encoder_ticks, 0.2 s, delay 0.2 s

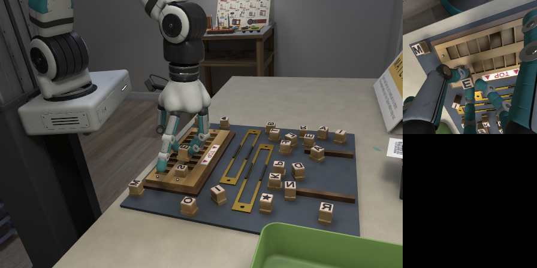R joints 30 12 123 -7 49 -28, 406 -222 79, -10 -4 -99, 99 4 -11, 21, tips 0 -18 147, 108 -35 133, 10 14 146, -11 16 147, -108 -35 133. Torso joints 534. Base. Camera 523 -822 408, -12 89 -45, 99 8 -10
2386,2190,3442,1972,2606,1733,21,0,-18,147,108,-35,133,10,14,146,-11,16,147,-108,-35,133,534,0,0,2048

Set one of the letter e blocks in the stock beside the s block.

2382,2210,3447,1961,2584,1747,18,0,-17,146,108,-35,133,11,14,146,-11,15,146,-108,-35,133,534,0,0,2048
